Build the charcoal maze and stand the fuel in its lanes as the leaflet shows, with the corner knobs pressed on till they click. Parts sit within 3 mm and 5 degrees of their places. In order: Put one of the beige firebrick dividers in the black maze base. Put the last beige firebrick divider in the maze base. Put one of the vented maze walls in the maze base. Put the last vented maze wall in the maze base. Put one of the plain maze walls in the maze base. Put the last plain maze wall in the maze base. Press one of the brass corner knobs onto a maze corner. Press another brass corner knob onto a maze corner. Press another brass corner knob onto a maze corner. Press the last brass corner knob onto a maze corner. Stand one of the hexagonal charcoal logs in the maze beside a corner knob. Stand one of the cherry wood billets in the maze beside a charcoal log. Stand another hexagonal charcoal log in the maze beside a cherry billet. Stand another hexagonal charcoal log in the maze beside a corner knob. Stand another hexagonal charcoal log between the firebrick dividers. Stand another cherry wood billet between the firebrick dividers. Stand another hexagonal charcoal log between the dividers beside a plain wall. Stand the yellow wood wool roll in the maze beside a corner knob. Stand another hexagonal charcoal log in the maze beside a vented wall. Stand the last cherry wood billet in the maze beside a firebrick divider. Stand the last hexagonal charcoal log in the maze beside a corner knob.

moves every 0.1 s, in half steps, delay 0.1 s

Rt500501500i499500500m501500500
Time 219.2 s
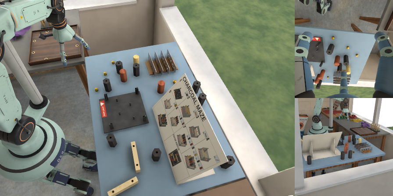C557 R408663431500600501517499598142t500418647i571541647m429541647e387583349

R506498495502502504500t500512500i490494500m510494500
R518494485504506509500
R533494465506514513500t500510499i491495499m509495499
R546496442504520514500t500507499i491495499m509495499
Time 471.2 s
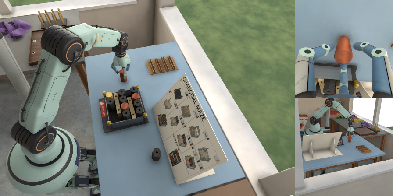C557 R468712439500600500599500483047t500469647i527516647m473516647e432605374

Rt500505499i493496498m507496498
Rt500508497i489493495m511493495
Rt500512495i485491493m515491493
R500496500t500511496m514492494
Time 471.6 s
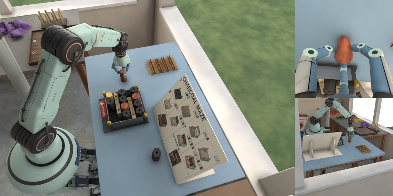C557 R468712439500600500599500483036t500474646i523513646m477513646e432605374

R500482500i487493494
R500462500
R500436496
R500414489
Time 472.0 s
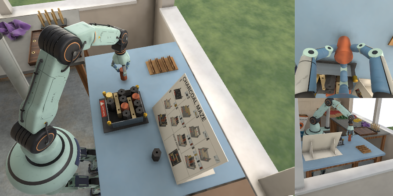C557 R468707439500600500599500483036t500474646i522513646m478513646e431604373

R494410468
R490418445500498500500
R488442420
R485466404498498501500
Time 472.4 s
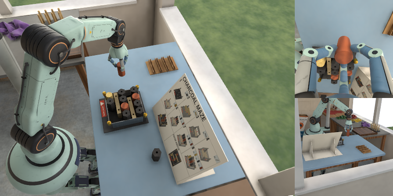C557 R466689430500600501599500484036t500474646i522513646m478513646e426595363

R483482396498496501500
R483488396
R484490393498498501500
R484492391498498501500
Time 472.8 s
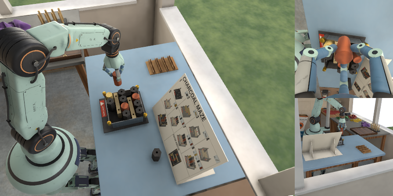C557 R463685408500600501599500486036t500474646i522513646m478513646e418586346

R483492394498496501500
R483492394
R485494399498498501500
R486498412498498501500
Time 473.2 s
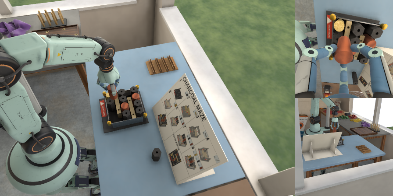C557 R459683385500600501599500489036t500474646i522513646m478513646e408581330

R491510441
R496522467
R499518487
hold
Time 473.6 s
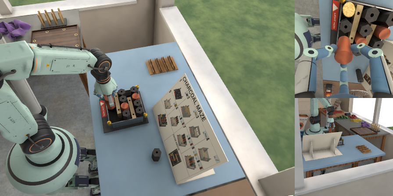C557 R457686373500600500599500489036t500474646i522513646m478513646e401580324

hold
R500500500
hold
R500504500497500499500
R499508498
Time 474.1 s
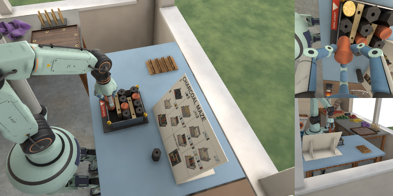C557 R458686373500600500599500489036t500474646i522513646m478513646e401580324

R499516498498500501500
R500524500
R500536500
R500546500
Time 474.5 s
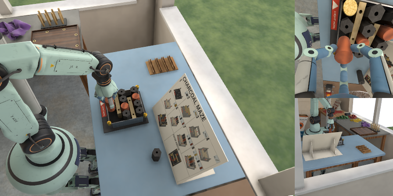C557 R457690373500600498599500489036t500474646i522513646m478513646e403581326

R500554500
R500558500
R500556500
R497552499
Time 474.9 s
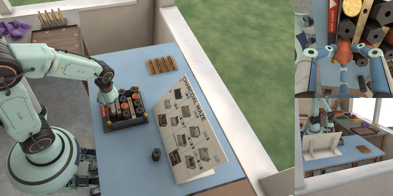C557 R457703373500600498599500489036t500474646i522513646m478513646e409582331

R498540501
R500526500
hold
R499502498
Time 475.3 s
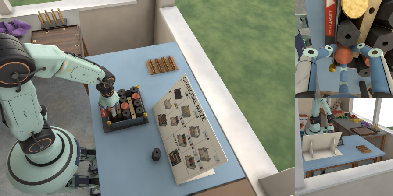C557 R457710373500600498599500489036t500474646i522513646m478513646e414583335

hold
R500500500
hold
R501502502502498499500
Rt500508497i490495496m510494496
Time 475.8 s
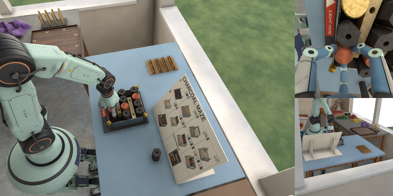C557 R457710373500600498599500489036t500474646i522513646m478513646e415583335

R501502502503500501500t500503499i497498499m503498499
Rt500499500i501500500m499501500
Rt500497500i503501500m497502500
Rt500495500i504502500m497502500
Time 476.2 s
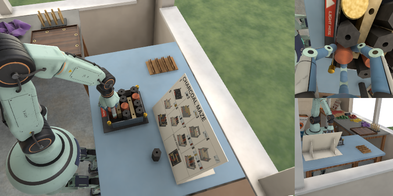C557 R458711374500600500599500490039t500473646i523513646m476514646e415583335

hold
Ri503502500m498501500
hold
R498498501m499501500
R498484501
